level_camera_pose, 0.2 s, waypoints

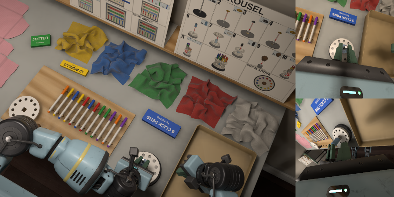R 105 993 197, -46 86 23, 61 50 -62, 0. L -15 1032 238, 29 79 55, 88 1 -47, 15. Base. Camera 1163, 0 91 42, 100 0 0
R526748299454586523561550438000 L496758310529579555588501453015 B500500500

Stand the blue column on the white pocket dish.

L496761309529579554588500452007
